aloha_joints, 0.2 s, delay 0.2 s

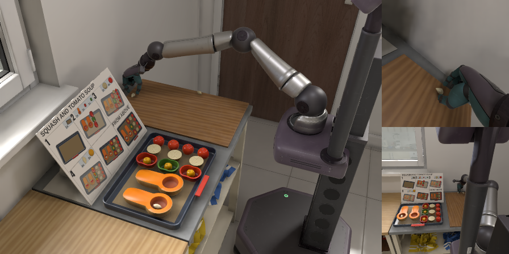R joints 23 68 52 50 -58 42 16, 806 -12 43, 0 1 -100, 100 7 0, 14, tips 15 26 125, 15 67 126, 6 44 75, -9 40 65, -21 39 60. Torso joints 557. Base. Camera 33 1331 1080, 27 -73 -63, -93 -36 1
[0.397, 1.194, 0.909, 0.868, -1.011, 0.738, 0.279, 0.15, 0.015, 0.026, 0.125, 0.015, 0.067, 0.126, 0.006, 0.044, 0.075, -0.009, 0.040, 0.065, -0.021, 0.039, 0.060, 0.557, 0.000, 0.000, 0.000]

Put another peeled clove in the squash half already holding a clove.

[0.395, 1.210, 0.892, 0.877, -1.016, 0.709, 0.289, 0.15, 0.015, 0.026, 0.125, 0.015, 0.067, 0.126, 0.006, 0.044, 0.075, -0.009, 0.040, 0.065, -0.021, 0.039, 0.060, 0.557, 0.000, 0.000, 0.000]
